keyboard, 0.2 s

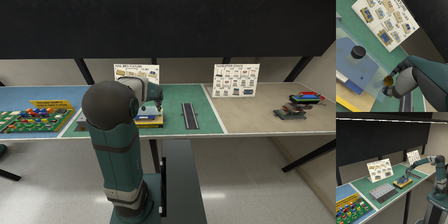R -61 519 600, 10 100 0, 1 0 100, 20, tips 15 22 124, 15 72 125, 6 42 73. Base. Head -92 43. Camera 648, 0 68 73, 100 0 0

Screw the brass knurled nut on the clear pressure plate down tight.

> a1 e5 j4 middle 0 1 1
